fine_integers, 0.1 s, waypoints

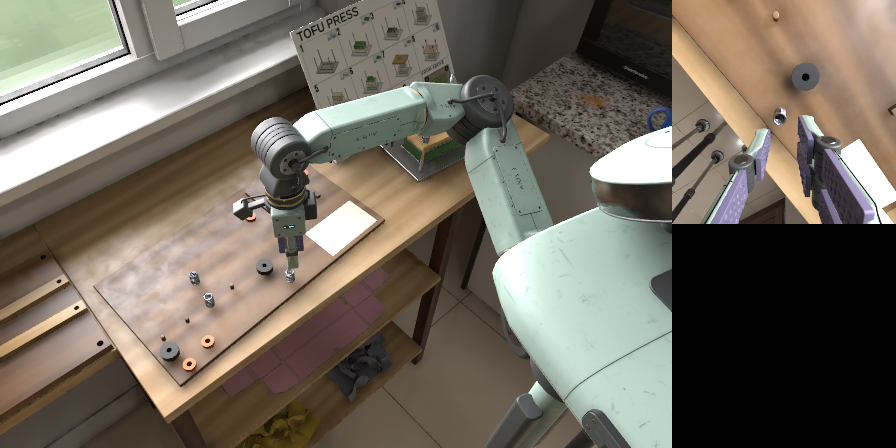R 536 306 87, 0 -1 -100, 96 -29 0, 25. Base. Camera -39 484 864, 59 -27 -76, -41 -91 1
53584,30568,8713,25133,18738,-43,2512,0,0,0

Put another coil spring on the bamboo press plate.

53284,31362,7413,25203,18741,33,2513,10,-49,-1
